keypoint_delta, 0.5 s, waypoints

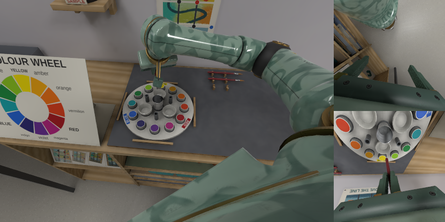R -41 370 438, -13 87 48, -97 -1 -25, 8. L -314 721 -79, -3 100 9, -77 4 -63, 110. Base. Head -30 55. Camera 1346, 0 82 57, 100 0 0

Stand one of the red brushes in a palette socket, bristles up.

R497523452420464523442464514 L500500500 B500500500 E501500
